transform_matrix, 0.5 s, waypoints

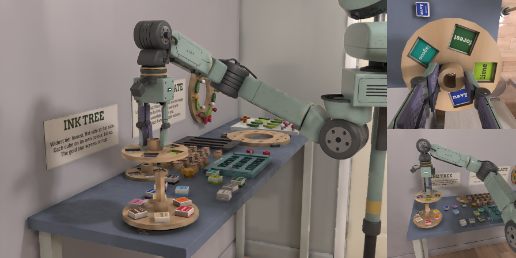R 702 196 201, 0 0 -100, -95 32 0, 36. Camera 445 1316 450, 14 -97 -19, -99 -14 0
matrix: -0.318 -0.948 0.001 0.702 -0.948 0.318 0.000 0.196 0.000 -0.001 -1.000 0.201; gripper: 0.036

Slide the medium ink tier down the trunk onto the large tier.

matrix: -0.309 -0.951 -0.001 0.684 -0.951 0.309 0.003 0.217 -0.003 0.002 -1.000 0.181; gripper: 0.018
